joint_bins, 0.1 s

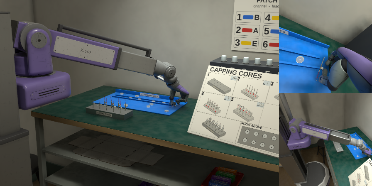R joints 20 73 179 11 -39 -8, 754 -208 812, -1 11 -99, 96 -27 -4, 1, tips 18 33 104, 18 62 104, 6 36 87, -9 32 78, -18 32 70. Torso joints 703. Base. Camera -752 -1071 1341, 78 57 -26, 59 -81 0

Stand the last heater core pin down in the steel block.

128 127 128 127 129 130 2 128 128 128 128 128 128 128 128 128 128 128 128 128 128 128 128 128 128 128
